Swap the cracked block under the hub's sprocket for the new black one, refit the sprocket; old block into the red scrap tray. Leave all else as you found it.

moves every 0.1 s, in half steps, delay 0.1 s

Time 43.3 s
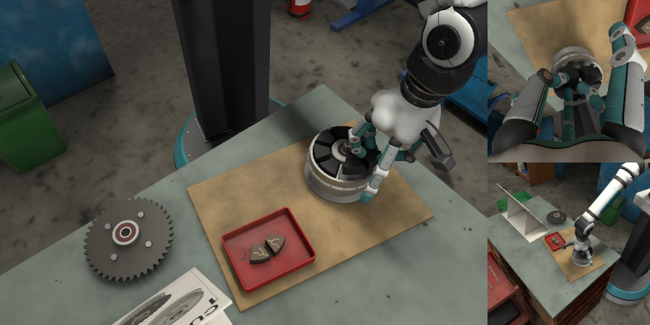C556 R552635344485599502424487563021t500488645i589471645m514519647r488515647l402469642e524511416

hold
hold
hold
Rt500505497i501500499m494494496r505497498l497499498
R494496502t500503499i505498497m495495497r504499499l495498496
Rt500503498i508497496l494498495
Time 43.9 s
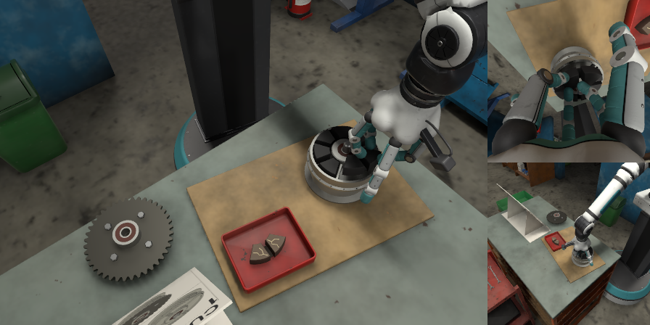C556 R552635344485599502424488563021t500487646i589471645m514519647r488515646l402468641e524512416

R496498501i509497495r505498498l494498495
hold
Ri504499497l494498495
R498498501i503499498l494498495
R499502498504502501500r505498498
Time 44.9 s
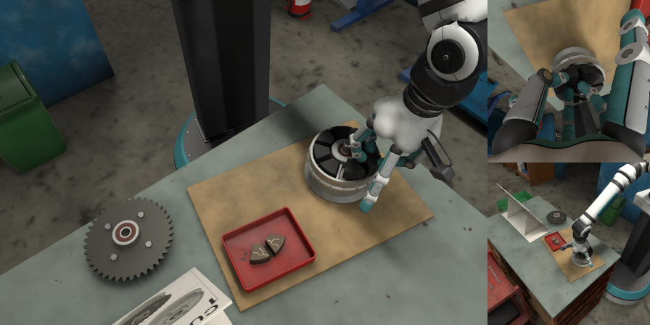C556 R553637343484598506425484564022t500487646i601467639m515519647r488516647l399467639e525515414

R495502506t500508495i497501502m493492495r505492495l500500499
R496502507t500509495i497501502r506492495l501500501
R496504507i496501502l503501502
R497506505i497501502m493491495l506502504
R496508501i498501501l504501503
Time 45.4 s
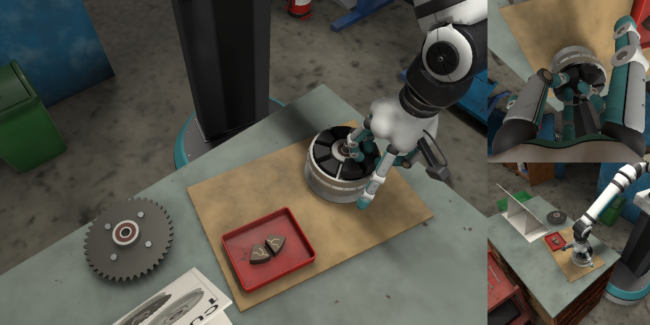C556 R552639345484598506425484564021t500488645i594469643m515519647r488515646l399467639e525515414

R498508501i498501501l503501502
R498510499
R498510499i498500501l499500499
R498508499i498500501l500500499
R498506501r507494496l501500500
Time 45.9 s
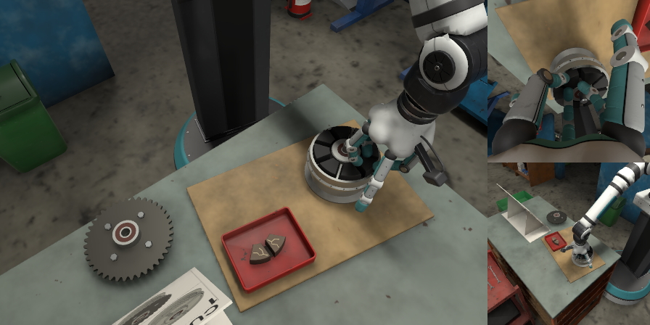C556 R552642344484598506425484564021t500488645i592470644m515519647r488515646l403469642e526517413

R498502501l504501502
Rm492492495l505502503
hold
Rl504501502
Rt500506497m494493496r506495497l501500501
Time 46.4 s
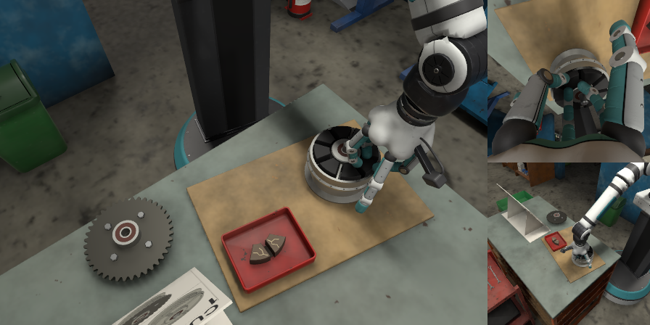C556 R552642344484598506425484564021t500488645i591470645m515519647r488515646l408470644e526518412

Rt500502499m498498499r502498499l499500500
R498496501t500499500m501500500r500501500l498500499
Rm501501500r499501500l499500499
Rt500499500r499501500
R496496501t500494501i507498496m501503500r498503500l493497496
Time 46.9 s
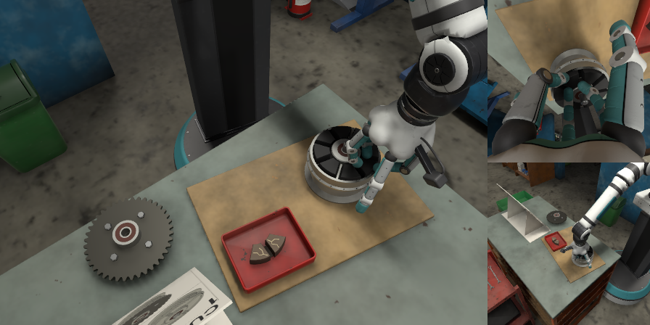C556 R552642344484598506425484564022t500487645i591470645m515519647r488516647l407470644e526518412

R496494501t500489501i513496492m503505500r497505500l487496492
R497492503t500490501i513496492m502504500l485495489
R499490502t500493500i513496491m500501499r499502500l488496490
R498482501t500497500i511497491
R498472501i508497493m498498500l494498495
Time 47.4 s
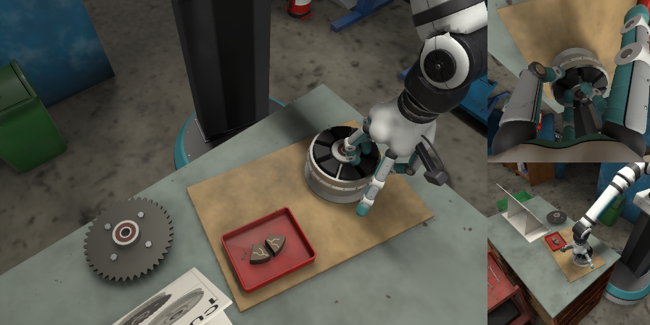C556 R552640344484598506425484564036t500476646i606466635m517523647r485520647l392465633e526517413

R496468501m498498500
R496472501i503499497m498498500
R498484501
R498494501
hold
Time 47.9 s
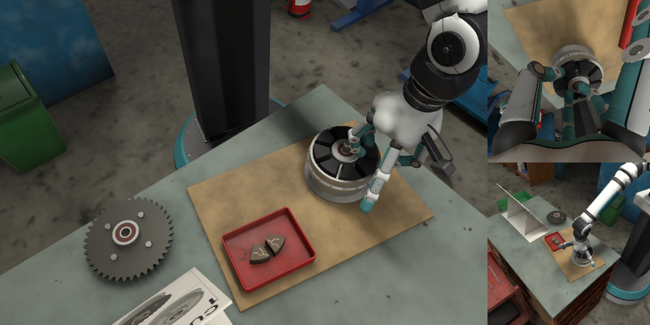C556 R552635344484598506425484564034t500475646i612463629m515521646r485520646l387463629e525514415

hold
hold
R487480500499498498500t500496500m502503500r498503500
R470462496499494498500t500492500m504506500r496506500
R431468487501488496500t500489500m506508500r494509500
R398488478503482495500t500490500m506508500r494508500
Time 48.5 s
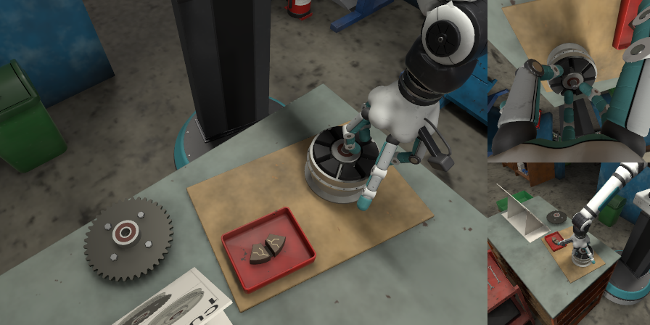C556 R548630343484599505423485561043t500470646i613463629m517524646r483523646l387463629e523511416

R378500474502478493500
R374500475500476494500
R374498477501478496500
R376496476501478496500
R376498474500476494500
